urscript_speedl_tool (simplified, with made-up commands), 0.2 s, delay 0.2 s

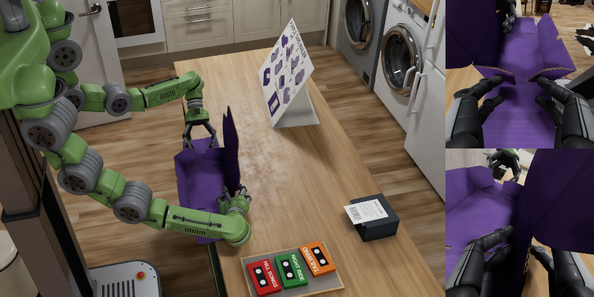R -29 1207 1148, -2 37 93, 93 -34 16, 17, tips 18 -17 146, 18 16 147, -18 16 147, -18 -17 147. L -145 1192 1382, 12 64 -76, -99 0 -15, 55, tips 19 35 147, 18 -36 147, -18 -36 146, -18 36 146. Base. Camera 2112, -4 66 75, 100 5 0

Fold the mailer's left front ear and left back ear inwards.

right: speedl(in_tool([0.000, 0.000, 0.000, 0.00, 0.00, 0.00]), a=5)
right: rq_move(250)
right: set_thumb([0.000, 0.000, 0.000])
right: set_index([0.000, 0.000, 0.000])
right: set_middle([0.000, 0.000, 0.000])
right: set_ring([0.000, 0.000, 0.000])
left: speedl(in_tool([0.116, 0.031, -0.019, -0.01, 0.69, 0.01]), a=5)
left: rq_move(173)
left: set_thumb([0.000, -0.015, 0.000])
left: set_index([0.000, 0.015, 0.000])
left: set_middle([0.000, 0.016, 0.000])
left: set_ring([0.000, -0.021, 0.000])
set_base([0.000, 0.000, 0.00])
